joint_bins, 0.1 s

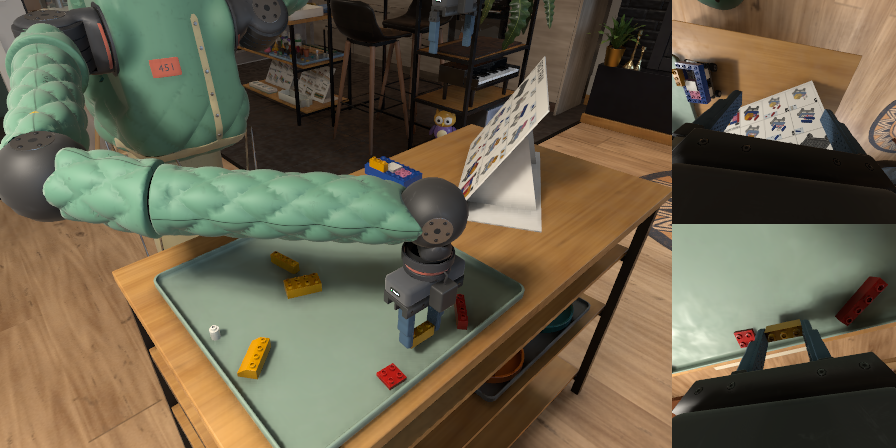R joints 83 14 -90 68 -96 86 -127, 934 42 48, 0 0 -100, -2 100 0, 47. L joints 31 123 -32 128 115 -76 17, 438 600 300, 0 0 -100, 0 100 0, 110. Torso joints 613. Base. Camera 1260 -322 558, -69 46 -55, 57 82 -3

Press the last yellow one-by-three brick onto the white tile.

129 128 129 138 128 130 151 86 128 128 128 128 128 128 128 255 128 128 128 128
